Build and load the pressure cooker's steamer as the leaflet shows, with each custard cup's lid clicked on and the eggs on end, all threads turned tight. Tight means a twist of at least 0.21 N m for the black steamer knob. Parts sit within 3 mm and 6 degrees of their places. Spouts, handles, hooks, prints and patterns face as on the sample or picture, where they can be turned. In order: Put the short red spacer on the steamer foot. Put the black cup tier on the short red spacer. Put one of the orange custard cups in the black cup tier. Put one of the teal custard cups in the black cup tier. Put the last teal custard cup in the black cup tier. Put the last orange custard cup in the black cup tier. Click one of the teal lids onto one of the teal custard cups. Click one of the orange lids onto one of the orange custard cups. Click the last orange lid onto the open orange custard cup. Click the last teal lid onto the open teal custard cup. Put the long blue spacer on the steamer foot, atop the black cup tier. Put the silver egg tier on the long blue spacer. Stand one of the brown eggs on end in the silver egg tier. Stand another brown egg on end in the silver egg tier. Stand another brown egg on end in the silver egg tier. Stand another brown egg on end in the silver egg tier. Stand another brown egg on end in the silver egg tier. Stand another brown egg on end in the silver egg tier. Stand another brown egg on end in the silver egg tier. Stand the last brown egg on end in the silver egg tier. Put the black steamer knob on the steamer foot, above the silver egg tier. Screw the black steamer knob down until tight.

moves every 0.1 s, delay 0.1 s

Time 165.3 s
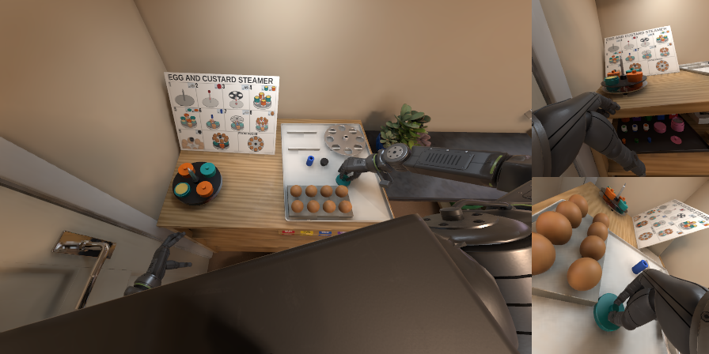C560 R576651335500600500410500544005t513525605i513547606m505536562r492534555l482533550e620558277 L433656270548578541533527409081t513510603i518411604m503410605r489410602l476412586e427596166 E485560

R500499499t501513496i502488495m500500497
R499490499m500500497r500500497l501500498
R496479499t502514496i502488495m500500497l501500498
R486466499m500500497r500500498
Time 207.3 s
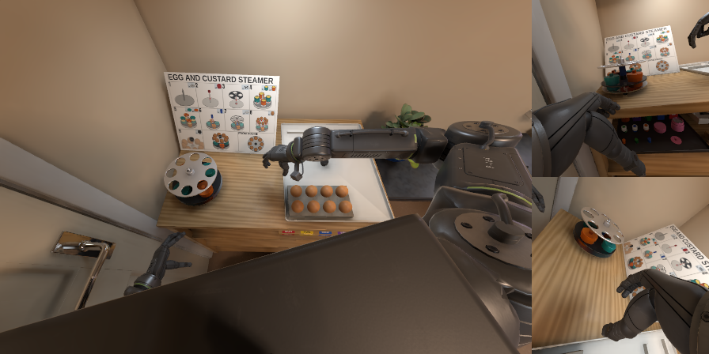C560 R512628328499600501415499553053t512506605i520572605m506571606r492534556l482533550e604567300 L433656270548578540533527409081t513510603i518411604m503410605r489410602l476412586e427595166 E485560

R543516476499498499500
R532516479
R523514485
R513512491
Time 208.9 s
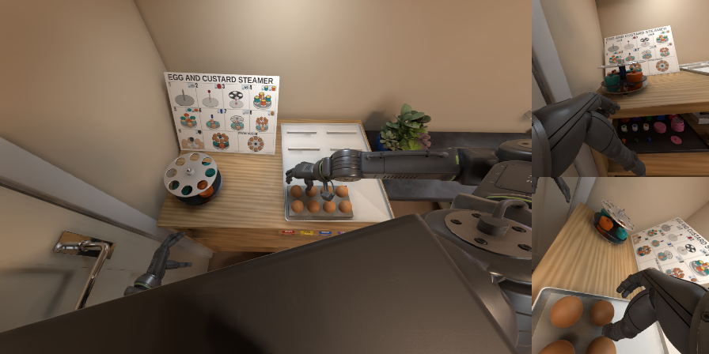C560 R527636319500600500414500552053t512506605i520572605m506571606r492534556l482533550e614564289 L433656270548578540533527409081t513510603i518411604m503410605r489410602l476412586e427595166 E485560

R500518498
R500525498
R500525499t501502500i500497500m500497500
R500520499t501504500i500495500m500495500
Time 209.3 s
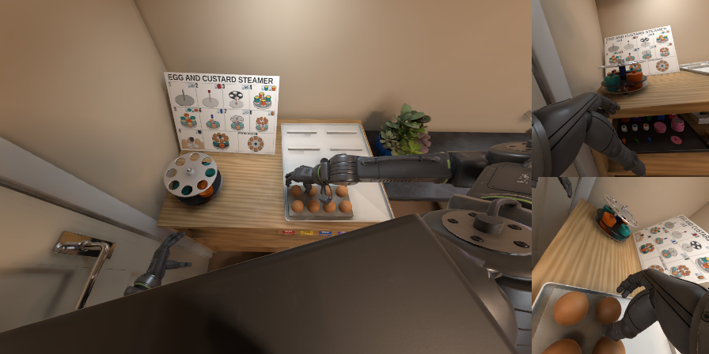C560 R527644319500600500414500552051t512507605i520571605m506570606r492534556l482533550e612567290 L433656270548578540533527409081t513510603i518411604m503410605r489410602l476412586e427595166 E485560

R500513499t500504500m500495500
R500507499t500504500i500495500m500494500
Rt500504500i500495500m500494500
Rt500504500i500495500m500494500
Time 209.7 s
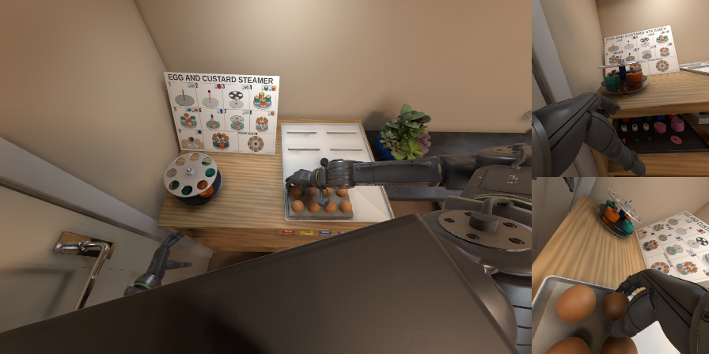C560 R527647319500600500414500552041t513511605i520565605m506564606r492534556l482533550e611569290 L433656270548578540533527409081t513510603i518411604m503410605r489410602l476412586e427596166 E485560

Rt500504500i500495500m500500499
Rt500504500i501500500
Rt500500499i500499500m500498500
Rt500504499i500497499m500495499r500500499l500500499
R500498499t500508499i499493499m499492499r500500497l501500498
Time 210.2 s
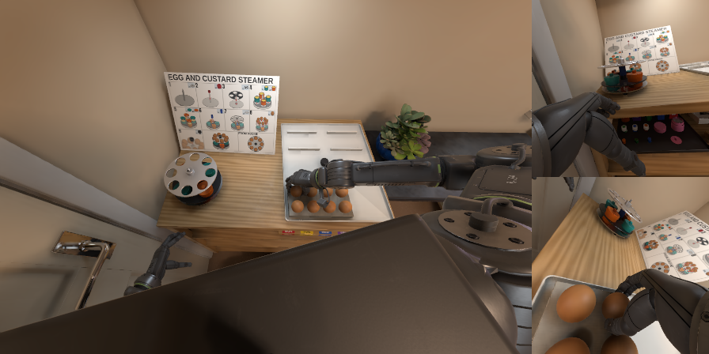C560 R527647319500600500414500552036t513514604i520564605m506563605r492534555l482533550e611569290 L433656270548578540533527409081t513510603i518411604m503410605r489410602l476412586e427595166 E485560

R500490499t501512498i499493499m499492498
R499479500l501500498
R492465505t501513498i500494499r500500498l500500498
R483457511r499500498l500500498
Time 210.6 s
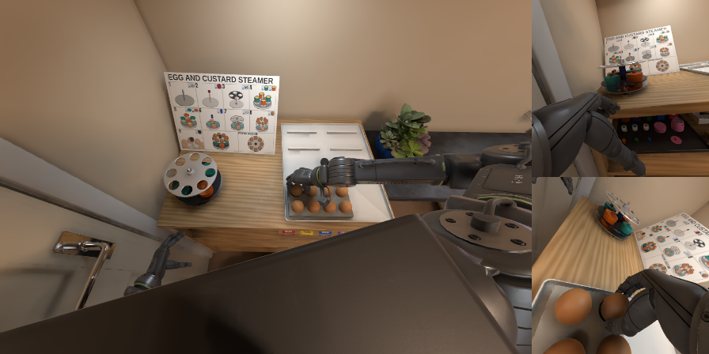C560 R526639320500600500414500552035t513515604i520562605m505562605r492534552l482533547e612567290 L433656270548578541533527409081t513510603i518411604m503410605r489410602l476412586e427596166 E485560

R469459520r499500498l500500498
R458467527i499494499r500500498e473503535
R448475529r500500498l500501498
R443480527
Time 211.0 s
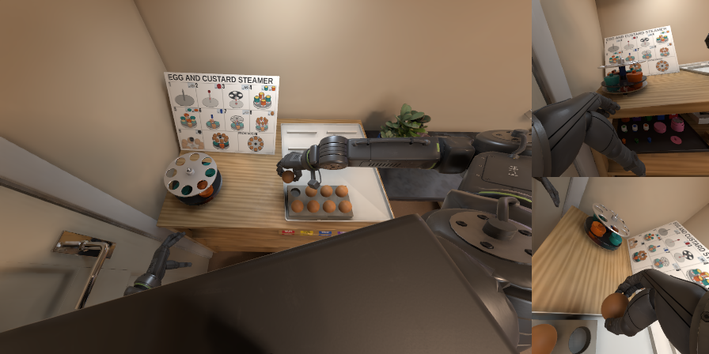C560 R511628329500600500414500552035t513515604i520562605m505562605r492534550l482534545e604567300 L433656270548578540533527409081t513510603i518411604m503410605r489410602l476412586e427595166 E485560

R440484522t500512498r500501498l500501498
R438486518
R436487513
R435489510e441507530
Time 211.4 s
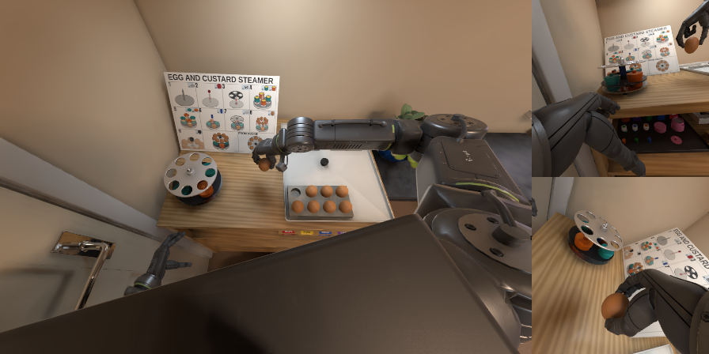C560 R489623335501600499414501551035t513515604i520562605m505562605r492535548l482534543e586571313 L433656270548578540533527409081t513510603i518411604m503410605r489410602l476412586e427595166 E485560

R435490508r500501499l500501499
R435491507
R434491505
R434492504
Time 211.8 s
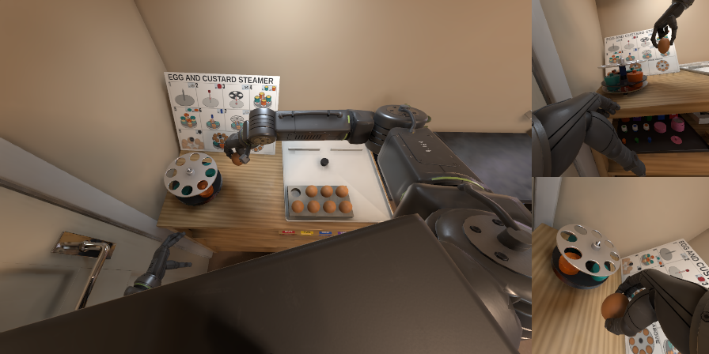C560 R469621338501600499414501551035t513515604i520562605m505562605r492536547l482535542e565573321 L433656270548578540533527409081t513510603i518411604m503410605r489410602l476412586e427595166 E485560

R434492503
R435492504e435496503
R435492504e435494498
R436493504e435493493
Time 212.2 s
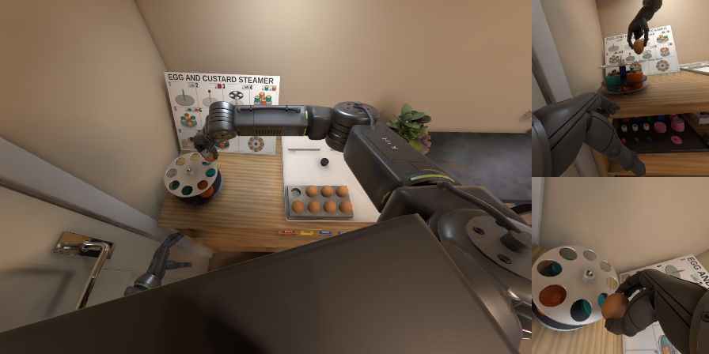C560 R446618340501600499414501551035t513515604i520562605m505562605r492536547l482535542e542572323 L433656270548578540533527409081t513510603i518411604m503410605r489410602l476412586e427595166 E485560

R440494503e438493489
R446495503
R458499502
R469501502
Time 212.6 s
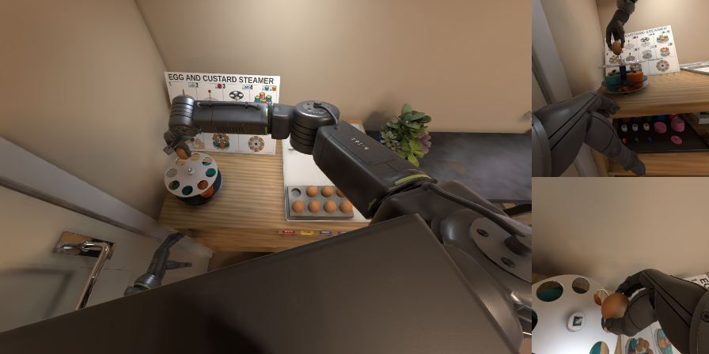C560 R427617341501600499414501551035t513515604i520562605m505562605r492536547l482535542e521570319 L433656270548578540533527409081t513510603i518411604m503410605r489410602l476412586e428595166 E485560

R481504502
R490506502
hold
R500502500t499509499i500496500m501495499
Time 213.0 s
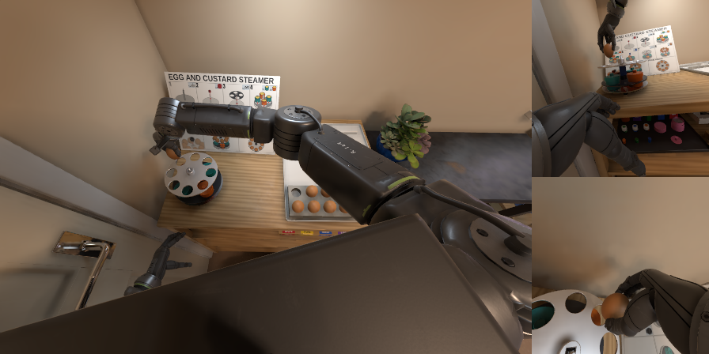C560 R421618341500600500414501552035t512515604i520562605m505562605r492536547l482535542e515570316 L433656270548578540533527409081t513510603i518411604m503410605r489410602l476412586e428595166 E485560

hold
hold
Ri499496499l500500501
hold
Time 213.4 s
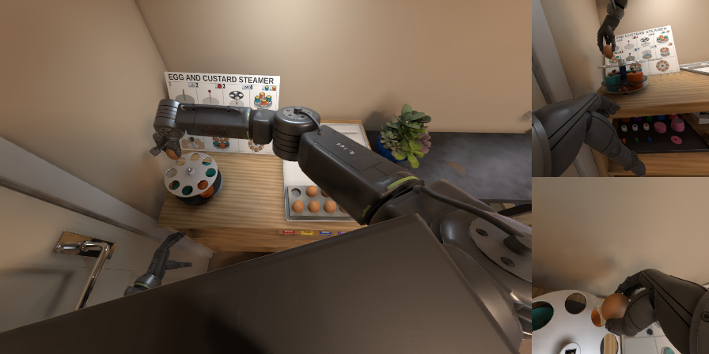C560 R421619341500600500414500552035t511514604i520562605m506562606r492536547l481535543e515570316 L433656270548578540533527409081t513510603i518411604m503410605r489410602l476412586e428595166 E485560

hold
R503499499
Rt502509499
R503499499
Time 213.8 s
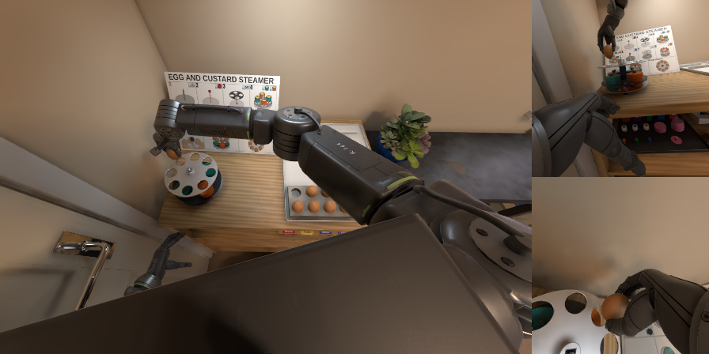C560 R421619341500600500414500552035t511514604i520562605m506562606r492536547l481535543e516570316 L433656270548578540533527409081t513510603i518411604m503410605r489410602l476412586e428595166 E485560

hold
hold
hold
R501508499
R500518500
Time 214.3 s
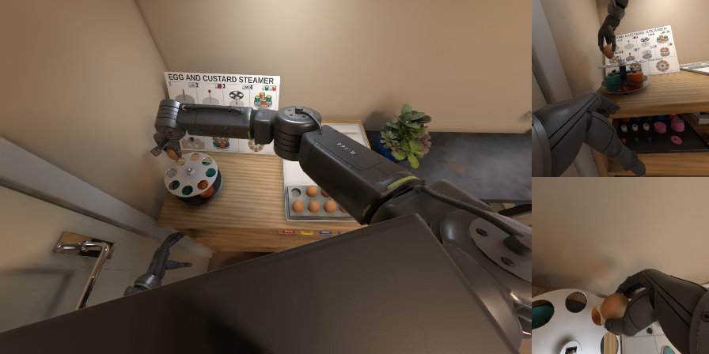C560 R422619341500600500414500552035t512514605i520562605m506562606r492536547l481535543e516571316 L433656270548578540533527409081t513510603i518411604m503410605r489410602l476412586e428595166 E485560

R500524500
R500524500
R501519499
R501513499t500507499i500497500m500497499
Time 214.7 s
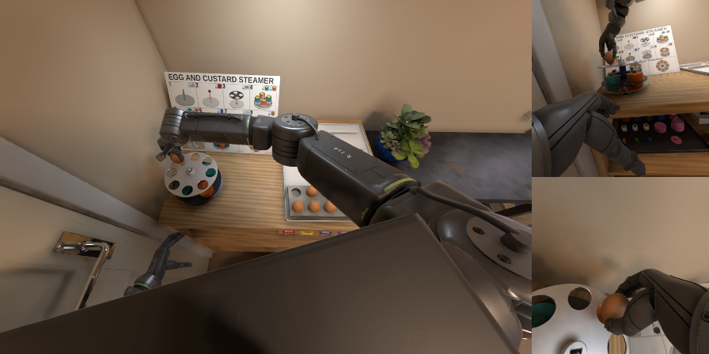C560 R421627342500600500414500552035t512514605i520562605m506562606r492536547l481535543e514575314 L433656270548578540533527409081t513510603i518411604m503410605r489410602l476412586e428595166 E485560

Rt500502500i500499500m500499500
R501502499t500499500i500501500m500501500
Rt500499500i500501500m500501500
Rt500498500i500502500m500502500
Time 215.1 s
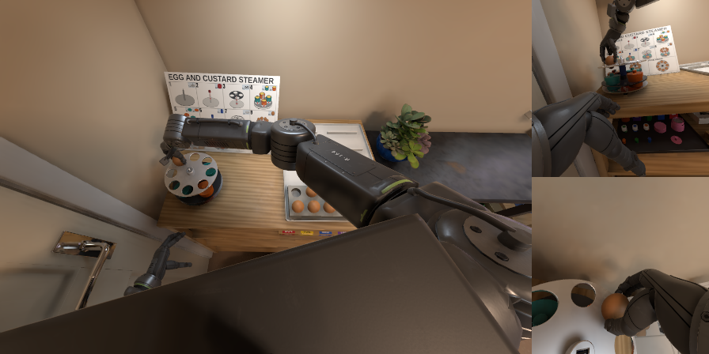C560 R421629342500600500414500552038t512513605i520563606m506563606r492536547l481535543e514575313 L433656270548578540533527409081t513510603i518411604m503410605r489410602l476412586e427595166 E485560

Rt500498500i500503500m500502500
Rt500495500i500506500m500507500r500500501l500500501
Ri500506500m500507500r500498503
Rr500499505l501498503
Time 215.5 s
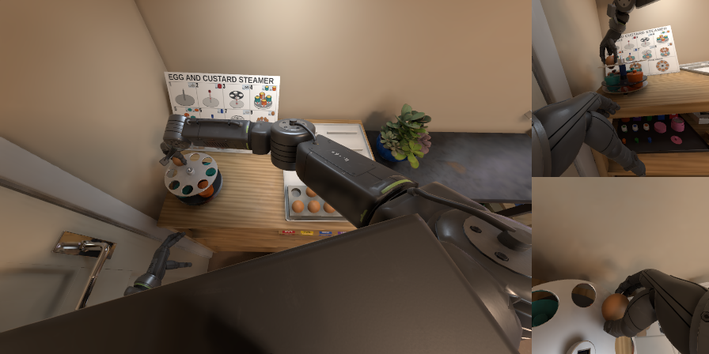C560 R421629342500600500414500552048t512509605i520569606m506570606r492535548l481535544e514575313 L433656270548578540533527409081t513510603i518411604m503410605r489410602l476412586e428595166 E485560

Rr500499503l500499503
Rr500500502l501499504
Rr500500502l501499503
R502498500
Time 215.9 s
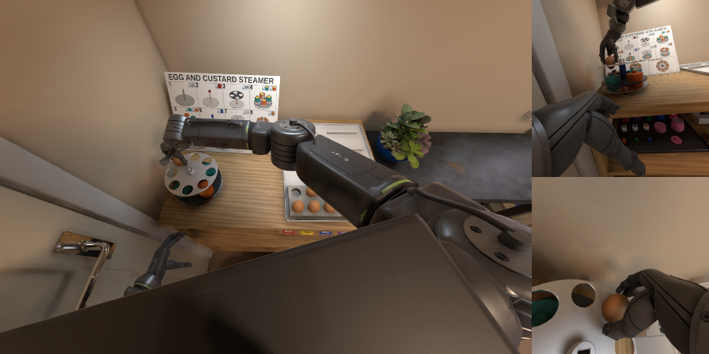C560 R421629342500600500414500552051t512507605i520571606m506572606r492534552l482534548e514575313 L433656270548578540533527409081t513510603i518411604m503410605r489410602l476412586e428595166 E485560

R502489499r500500502l500500501
R503478499t500499500i500501500l500500501
R509465498r500500502e512482513
R518458496i500501500e522478518
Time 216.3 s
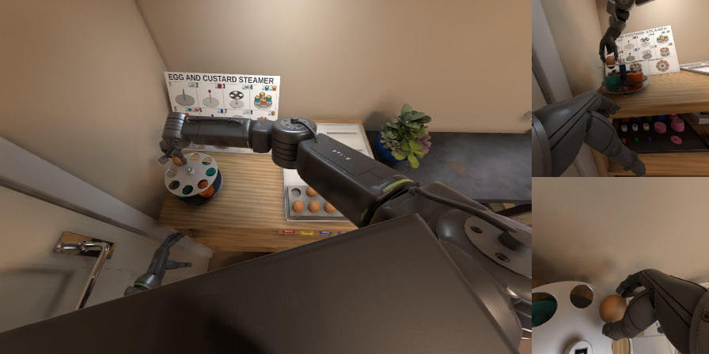C560 R422623342500600500414500552052t512507605i520571606m506572606r492534554l482533550e516573315 L433656270548578540533527409081t513510603i518411604m503410605r489410602l476412586e428595166 E485560

R536468493e540483522
R553483490e556494521
R564498488e565502517
R567506487e566506511
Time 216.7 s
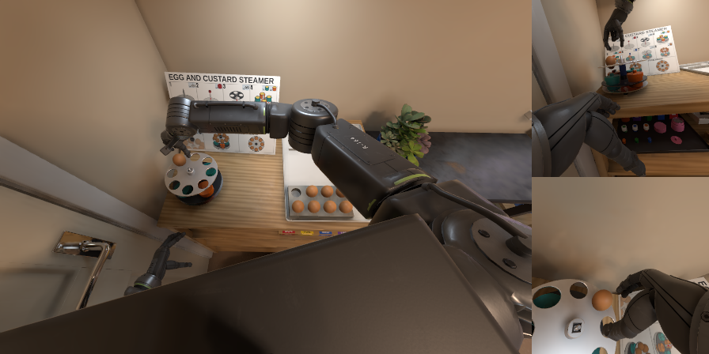C560 R437615339500600501414499552052t512507605i520572606m506572606r492534555l482533550e533569322 L433656270548578540533527409081t513510603i518411604m503410605r489410602l476412586e428595166 E485560

R567510486e565505506
R567512486
R567512486
R567511486
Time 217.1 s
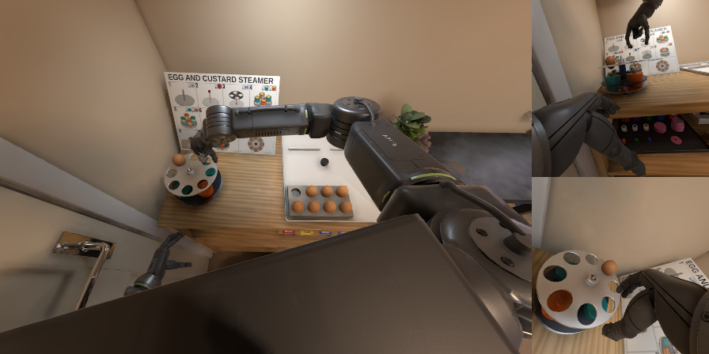C560 R457619335500600501414499552052t512507605i520572606m506572606r492534555l482533550e556571323 L433656270548578541533527409081t513510603i518411604m503410605r489410602l476412586e427595166 E485560

R567511487
R567511487
R567512487e563495478
R567512486e562492473
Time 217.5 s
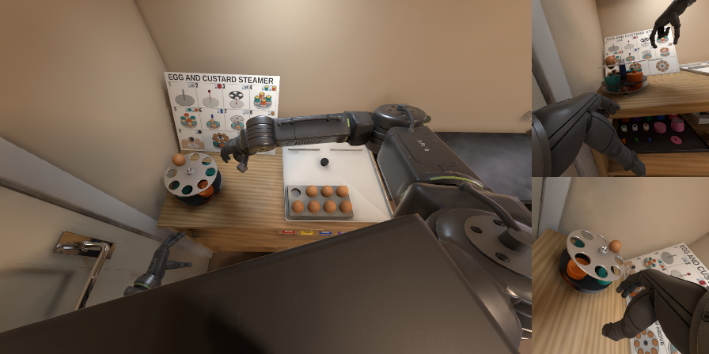C560 R480622331500600501414499552052t512507605i520572606m506572606r492534555l482533550e578572317 L433656270548578540533527409081t513510603i518411604m503410605r489410602l476412586e427595166 E485560

R567511486e561490468
R566511487e559487464
R566512486
R566512486
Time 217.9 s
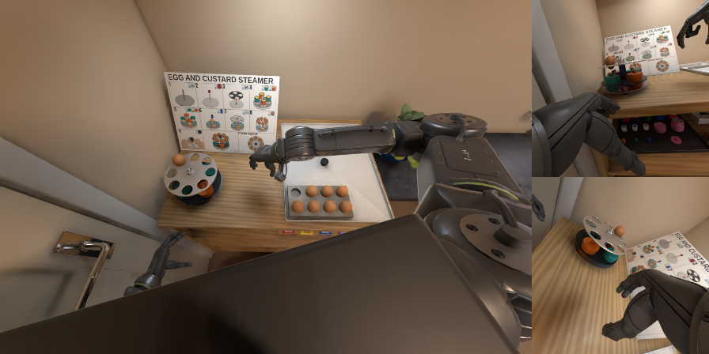C560 R502626327500600500414499552052t512507605i520572606m506572606r492534555l482533550e599568305 L433656270548578540533527409081t513510603i518411604m503410605r489410602l476412586e427595166 E485560

R566511486
R565511487
R561511488
R554511489
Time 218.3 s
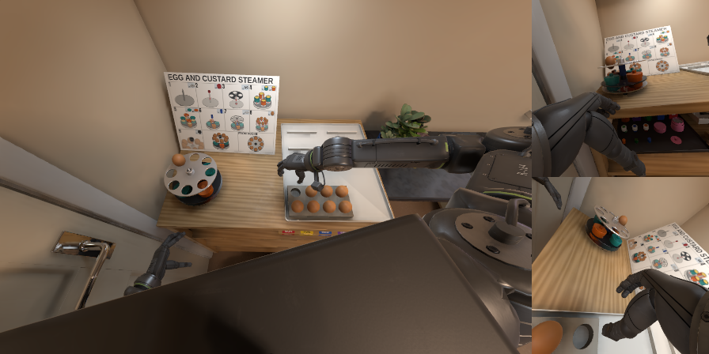C560 R525630322500600500414499552052t512507605i520572606m506572606r492534555l482533550e614560289 L433656270548578540533527409081t513510603i518411604m503410605r489410602l476412586e427595166 E485560

R543511491
R531511494
R519510496
R510508498
